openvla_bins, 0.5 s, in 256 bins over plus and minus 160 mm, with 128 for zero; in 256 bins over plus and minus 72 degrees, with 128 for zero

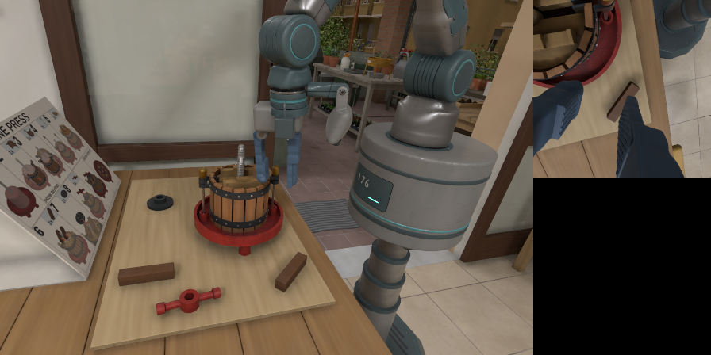R 42 2 595, 3 88 47, 97 8 -22, 40. Base. Camera 466, 7 -89 -44

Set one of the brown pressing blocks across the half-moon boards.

158 218 140 122 152 140 113 128 128 128
